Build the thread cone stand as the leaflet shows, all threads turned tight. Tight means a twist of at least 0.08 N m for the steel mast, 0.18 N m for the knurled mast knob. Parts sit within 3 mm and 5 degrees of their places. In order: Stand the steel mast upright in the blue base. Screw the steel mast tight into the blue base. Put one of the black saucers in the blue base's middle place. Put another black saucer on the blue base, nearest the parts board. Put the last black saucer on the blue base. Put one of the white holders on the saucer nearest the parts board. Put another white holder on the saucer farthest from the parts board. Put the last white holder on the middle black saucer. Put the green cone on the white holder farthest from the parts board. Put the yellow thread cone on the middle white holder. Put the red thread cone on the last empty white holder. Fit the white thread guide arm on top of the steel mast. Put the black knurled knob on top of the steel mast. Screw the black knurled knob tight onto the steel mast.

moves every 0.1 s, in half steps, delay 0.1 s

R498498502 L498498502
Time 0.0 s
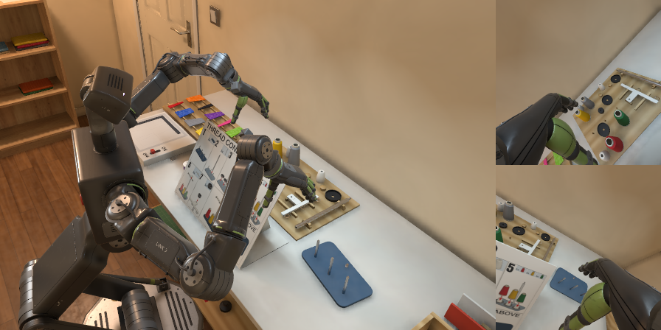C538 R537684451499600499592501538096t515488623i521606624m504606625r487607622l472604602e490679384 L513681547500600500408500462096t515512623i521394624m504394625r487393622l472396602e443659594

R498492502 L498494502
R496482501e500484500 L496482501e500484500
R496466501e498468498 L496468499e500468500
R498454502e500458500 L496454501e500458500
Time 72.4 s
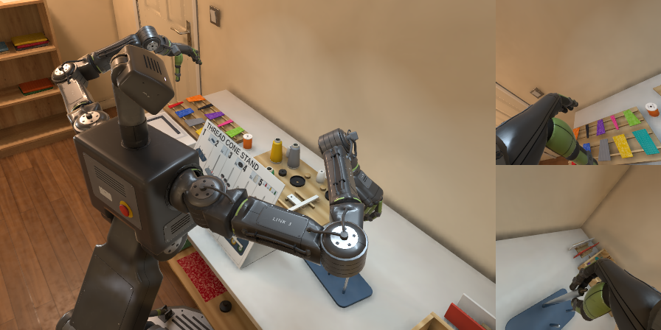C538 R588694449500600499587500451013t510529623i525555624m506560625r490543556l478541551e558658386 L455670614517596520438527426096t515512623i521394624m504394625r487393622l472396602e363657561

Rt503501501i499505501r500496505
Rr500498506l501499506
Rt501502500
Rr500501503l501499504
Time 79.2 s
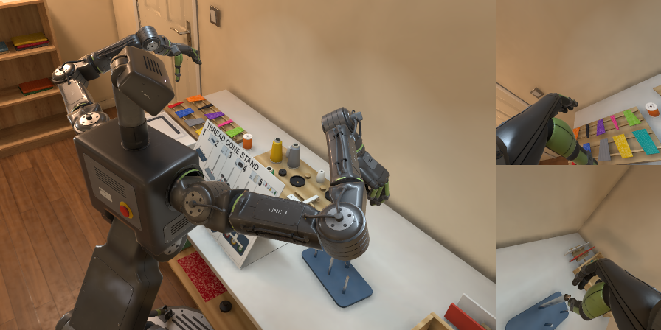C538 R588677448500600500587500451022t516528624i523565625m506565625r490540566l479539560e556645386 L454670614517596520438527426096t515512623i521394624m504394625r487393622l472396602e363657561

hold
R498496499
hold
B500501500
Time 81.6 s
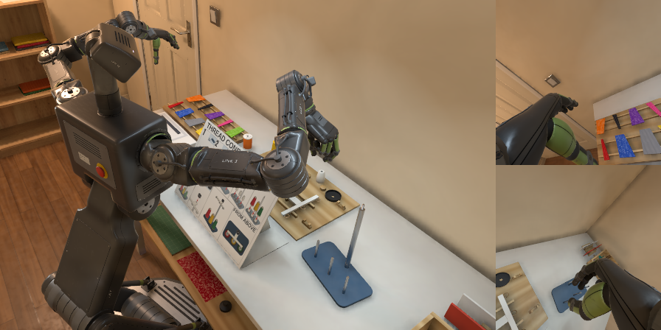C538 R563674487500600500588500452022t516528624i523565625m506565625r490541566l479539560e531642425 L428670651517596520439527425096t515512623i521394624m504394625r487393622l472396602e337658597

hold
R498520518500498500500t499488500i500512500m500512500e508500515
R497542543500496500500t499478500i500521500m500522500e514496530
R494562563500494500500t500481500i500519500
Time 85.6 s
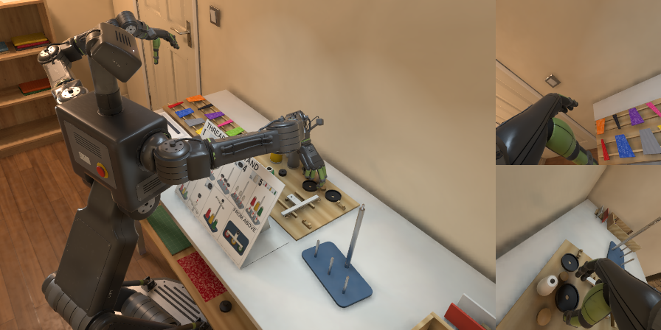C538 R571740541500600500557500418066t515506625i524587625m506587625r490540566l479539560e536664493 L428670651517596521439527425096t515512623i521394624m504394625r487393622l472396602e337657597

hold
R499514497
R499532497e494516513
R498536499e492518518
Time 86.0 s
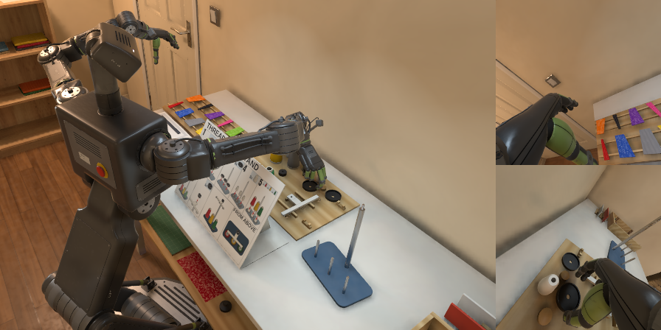C538 R571743541500600500557500418066t515506625i524587625m506587625r490540566l479539560e536665494 L428670651517596521439527425096t515512623i521394624m504394625r487393622l472396602e337657597

R501530498
R501516498
R499504497
R499502497
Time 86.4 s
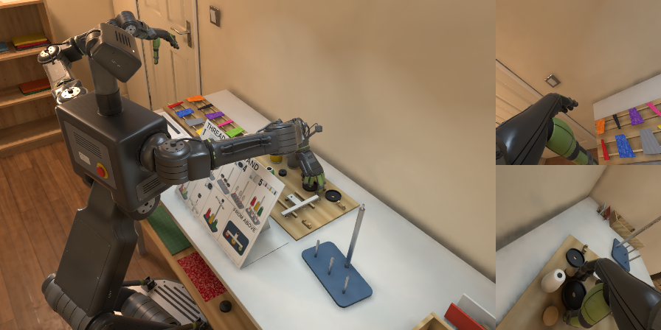C538 R571748541500600500557500418066t515506625i524587625m506587625r490540566l479539560e535668496 L428670651517596520439527425096t515512623i521394624m504394625r487393622l472396602e337658597

Rt500505500i500495500m500495501
R499502497500500500500m500495500
R499502497i500495500
Rt500504500i500495500m500495500
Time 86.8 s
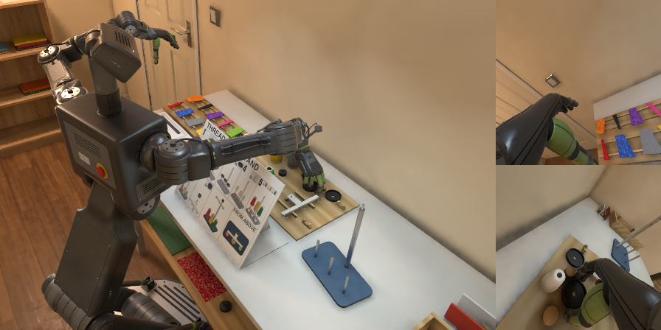C538 R571748541500600500557499418059t515510625i524583625m506584625r490540566l479539560e534668496 L428670651517596521439527425096t515512623i521394624m504394625r487393622l472396602e337658597

Rt500504500i500495500m500495500
Ri500495500m500495500
Rt500499500i500499500m500495500
Rt500504500i500499500m500499500
Rt500509500i500497500m500498500r500500498l500500498
Rt501514499i500495499m500496499r500500497
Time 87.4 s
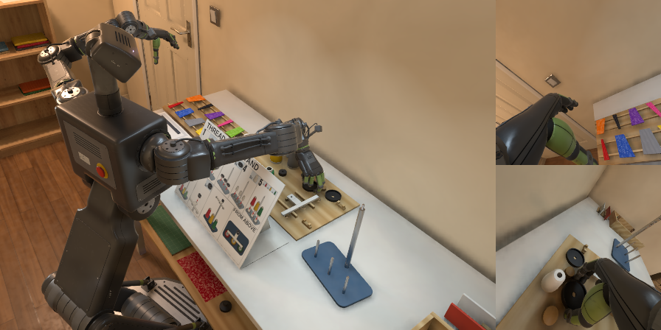C538 R571748541500600500557500418055t515509625i524579626m506580625r490540566l479539560e534668496 L428670651517596520439527425096t515512623i521394624m504394625r487393622l472396602e337658597

Rr500500497l501500497
Ri499494499m500494499r500500497
Rt501513499r500500497l501501497
Rr500500497
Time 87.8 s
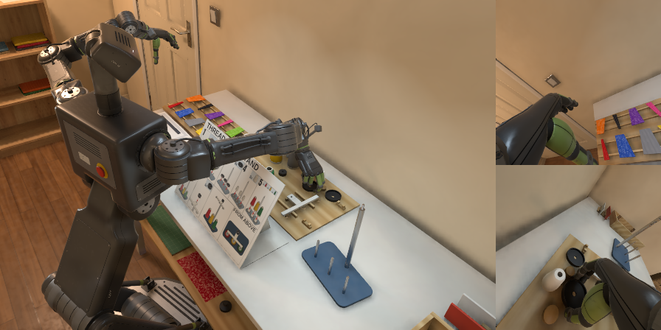C538 R571748541500600500557500418053t515511625i524579625m506580625r490540562l479539557e534668496 L427670651517596520439527425096t515512623i521394624m504394625r487393622l472396602e337658597

hold
R501496496r500501497l500500498
R501472496
R501440496
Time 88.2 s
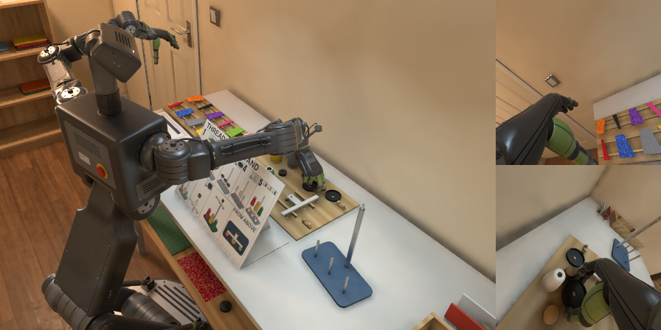C538 R571748541500600500557500418053t515511625i524579625m506580625r490541559l479540554e534668496 L428670651517596520439527425096t515512623i521394624m504394625r487393622l472396602e337658597

R499412496r500501498l500501498
R497404495
R499416496e501454490
R499438497r499501499l500501499
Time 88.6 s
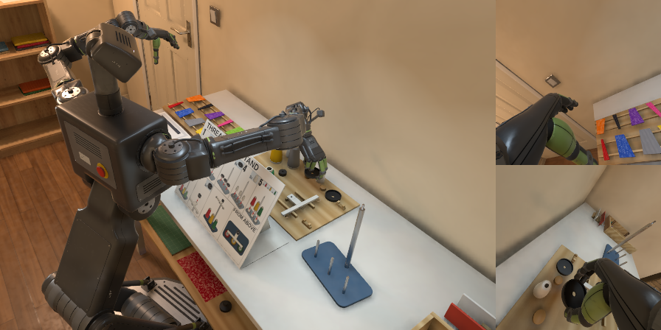C538 R571729541500600500557500418053t515511625i524579625m506580625r490542556l478541551e536659492 L428670651517596521439527425096t515512623i521394624m504394625r487393622l472396602e337658597

R501466498
R501488498
hold
hold
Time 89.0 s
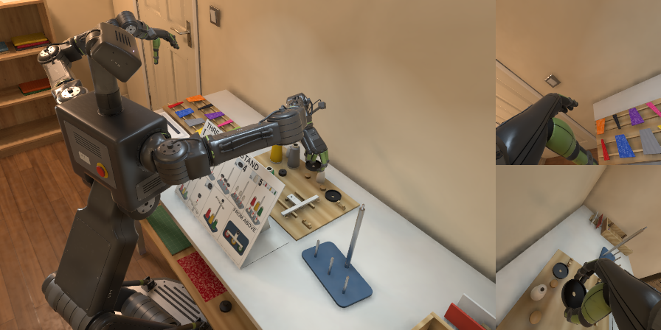C538 R571723541500600500557500418053t515511625i524579625m506580625r489543556l478542551e536654491 L428670651517596520439527425096t515512623i521394624m504394625r487393622l472396602e337657597

hold
hold
B500498499
B498490497
B496479493
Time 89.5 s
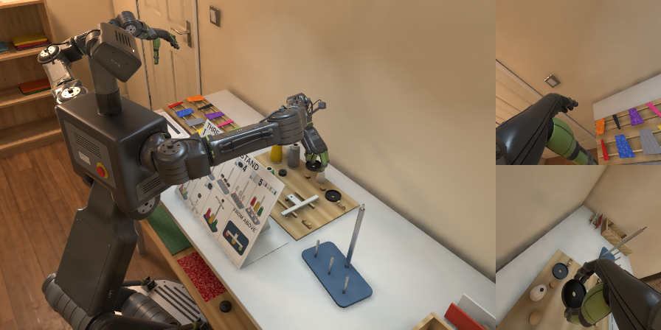C538 R571723540500600500557500418053t515511625i524579625m506580625r489543556l478542551e536654490 L428670651517596520439527426096t515512623i521394624m504394625r487393622l472396602e337657597

B494468489
B492459485
L507494490 B490451483
B489445481
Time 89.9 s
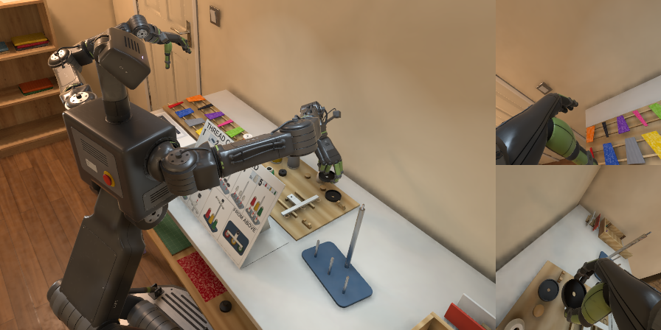C538 R581723526500600499554499416053t515511625i524579625m506580625r489543556l478542551e545654476 L441670641518596520437527427096t515512623i521394624m504394625r487393622l472396602e349657590

B489441479
B488438478
B488438479
B488441479
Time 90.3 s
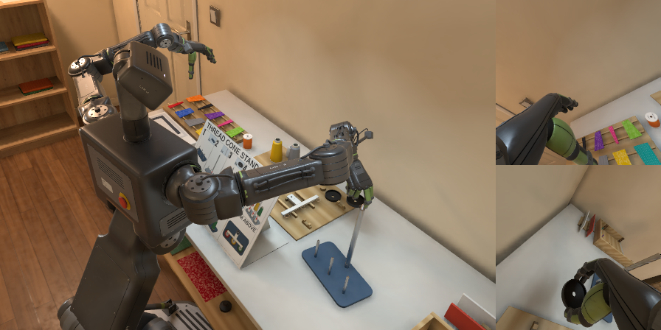C538 R600723495500600500549500413053t515511625i524579625m506580625r489543556l478542551e560654449 L467670619519596519432527432096t515512623i521394624m504394625r487393622l472396602e372657574

B489445480
B490450482
B492458486
B494467489
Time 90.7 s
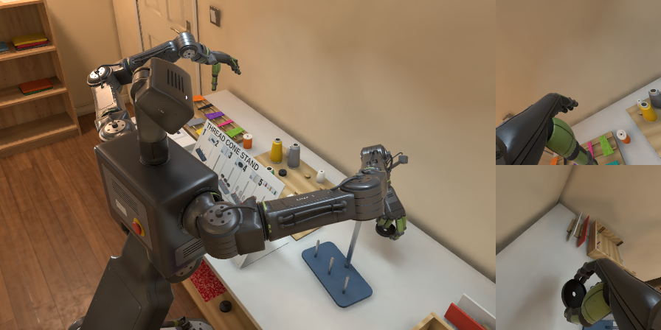C538 R617723461500600500543500410053t515511625i524579625m506580625r489543556l478542551e573654421 L493670593520596518428527436096t515512623i521394624m504394625r487393622l472396602e393657557

B496477492
B498488495
hold
hold
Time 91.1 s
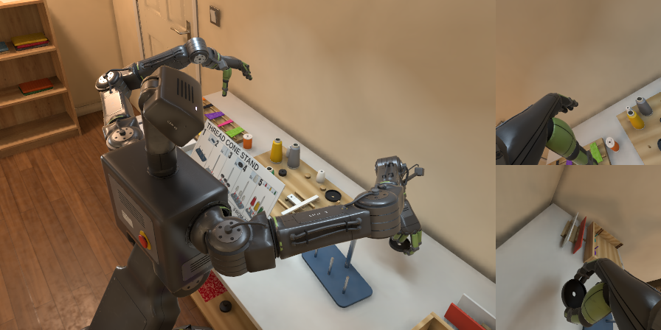C538 R623723450500600500541500409053t515511625i524579625m506580625r489543556l478542551e579654409 L501670585520596517426527438096t515512623i521394624m504394625r487393622l472396602e402657549

hold
hold
hold
hold
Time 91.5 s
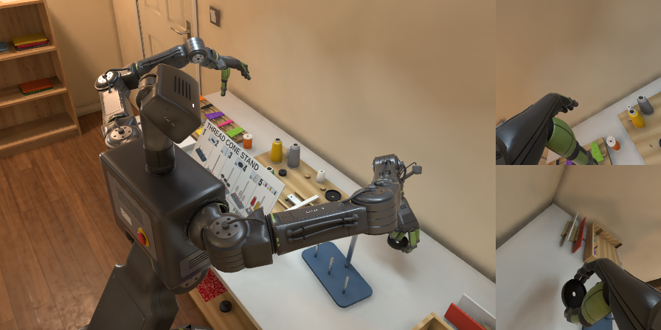C538 R622723452500600499541499409053t515511625i524579625m506580625r489543556l478542551e579654409 L500671587520596517427527437096t515512623i521394624m504394625r487393622l472396602e401657549

hold
hold
hold
R494494471500498500500 L498498498
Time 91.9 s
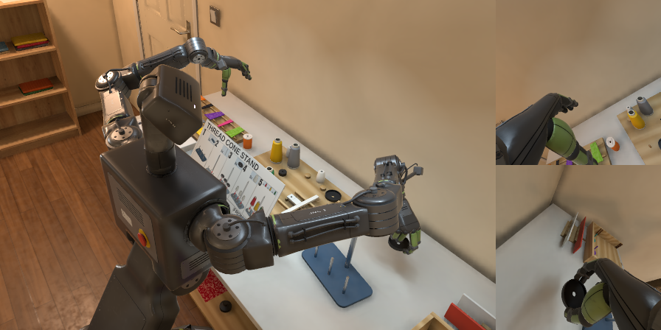C538 R622723451500600500541500409053t515511625i524579625m506580625r489543556l478542551e579654409 L501670586520596517427527438096t515512623i521394624m504394625r487393622l472396602e402657549

R492490438500496500500
R490484410500494500500
R481482397500490500500
R460478402500480500500e491480382
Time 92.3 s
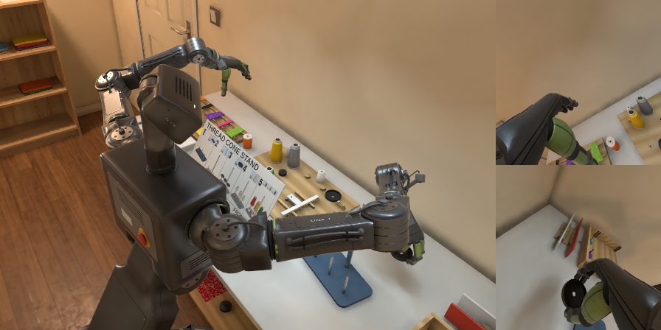C538 R620721438500600499545499411053t515511625i524579625m506580625r489543556l478542551e580652396 L501670586520596517427527438096t515512623i521394624m504394625r487393622l472396602e401657549

R435476425500468502500e482480389
R411478474500456502500
R394480520500450500500
R391482546500448500500
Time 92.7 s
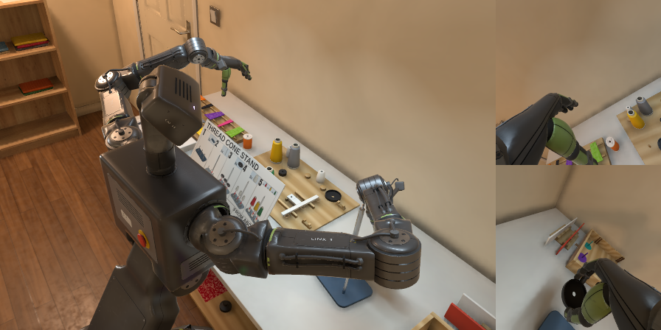C538 R605717426500600500567500426053t515511625i524579625m506580625r489543556l478542551e577648373 L501670585520596517427527438096t515512623i521394624m504394625r487393622l472396602e402657549

R392484550498450502500e501478522
R394484551498450502500
R401490545500452502500
R423520534500464502500
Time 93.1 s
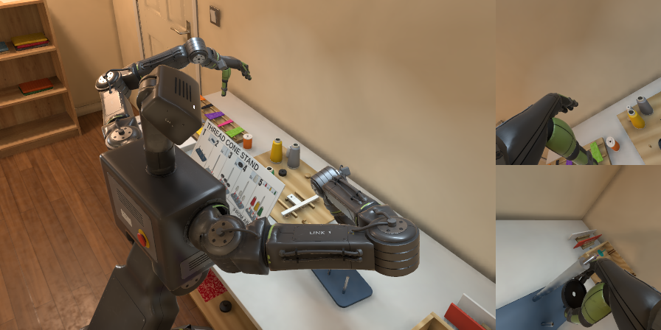C538 R582714437500600499590499456053t515511625i524579625m506580625r489543556l478542551e577645377 L501670586520596517427526438096t515512623i521394624m504394625r487393622l472396602e402658549

R451550522500476502500
R477560509
R494552501e508520519
R500530498502500500500
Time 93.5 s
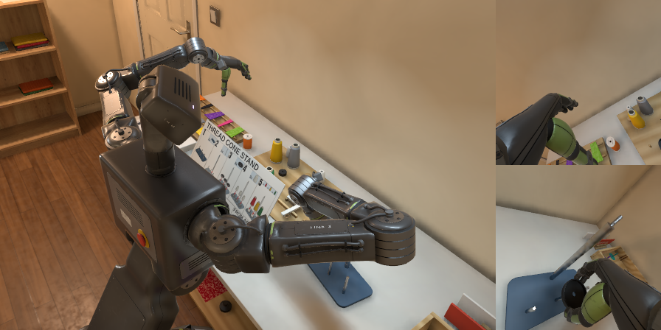C538 R573723441500600499595500470053t515511625i524579625m506580625r489543556l478542551e579648385 L501670586520596517427527438096t515512623i521394624m504394625r487393622l472396602e402657549

hold
hold
hold
R500508500
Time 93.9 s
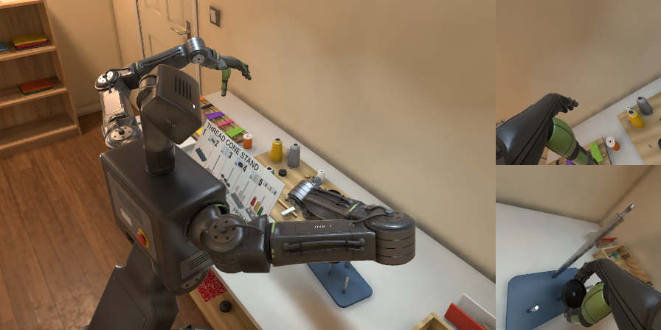C538 R573726441500600500595500470053t515511625i524579625m506580625r489543556l478542551e579649386 L501670586520596517427527438096t515512623i521394624m504394625r487393622l472396602e402657549

R500518500
R500530500
R500538498
R498552498
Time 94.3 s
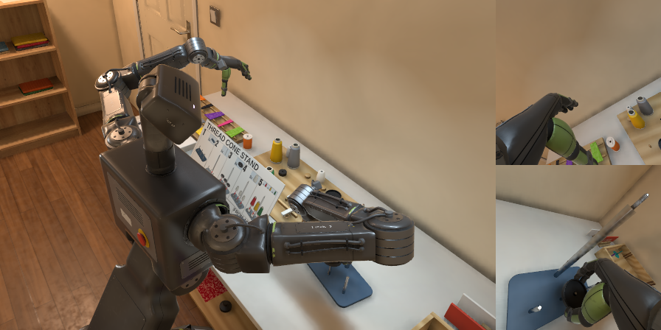C538 R573731441500600499595500470053t515512625i524579625m506580625r489543556l478542551e580651387 L501670586520596517427527438096t515512623i521394624m504394625r487393622l472396602e402657549

R498558498
R498552498
R498540498e501540506
R498530498
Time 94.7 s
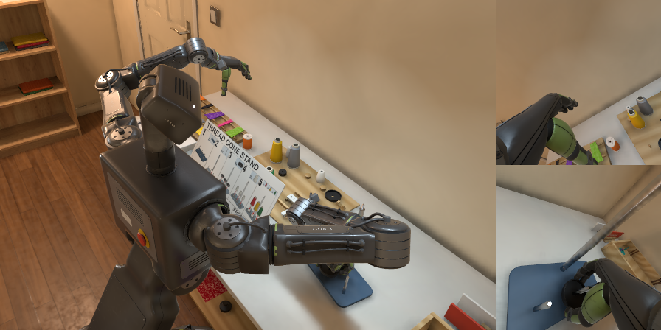C538 R573743441500600499595500470053t515512625i524579625m506580625r489543556l478542551e581658390 L501670586520596517427527438096t515512623i521394624m504394625r487393622l472396602e402657549

R498522498
R498512498
hold
hold
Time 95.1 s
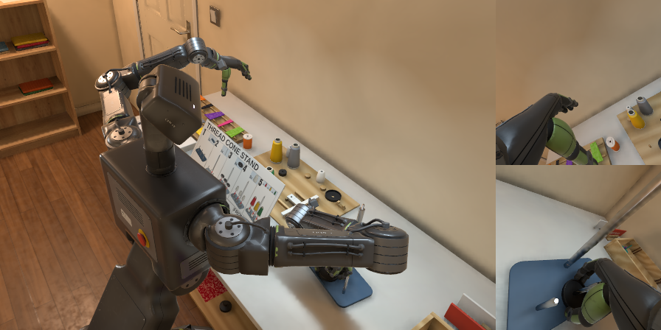C538 R573747441500600500595500470053t515512625i524579625m506580625r489543556l478542551e581663391 L501670586520596517427527438096t515512623i521394624m504394625r487393622l472396602e402657549

Rt500509499i500495500m500495499
Rt500503500i500498500m500498500
Rt500499500i500501500m500501500
Rt500497500i500503500m500503500
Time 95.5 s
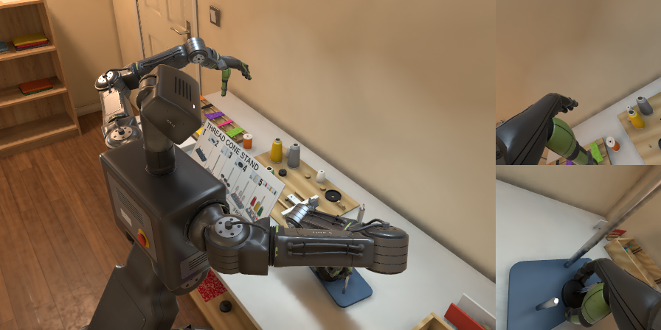C538 R573747441500600500595500470054t515511625i524579625m506580625r489543556l478542551e581663390 L501670586520596517427527438096t515512623i521394624m504394625r487393622l472396602e402657549

Rt500495500i500505500m500505500
Rt500495500i500507500m500506500r500500503l501498504
Rt500498500i500505500m500506500r500499503l500499503
Rr500498507l501498506
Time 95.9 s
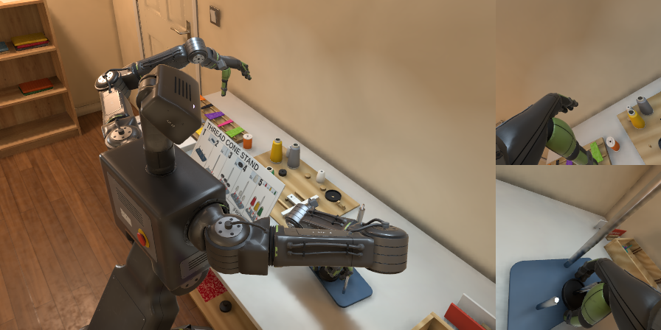C538 R573747441500600500595500470065t515506625i524586625m506586625r490542557l478541553e581663391 L500670586520596517427527438096t515512623i521394624m504394625r487393622l472396602e402657549

Rm500503500r500499503l500499503
Rr500500502l500500503
Rr500500502l501500502
Rm500500501r500501503l501500502
Rr500500502
